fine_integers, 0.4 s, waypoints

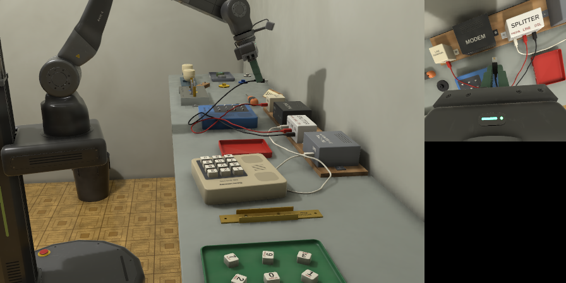R 668 -154 976, 32 -14 -94, -43 -90 -1, 11. Base. Camera 75 -1427 1242, 30 89 -33, 95 -32 0
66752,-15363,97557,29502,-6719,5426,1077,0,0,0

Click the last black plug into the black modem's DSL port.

70532,-12000,87546,30354,-3388,5553,0,11,-2,-1
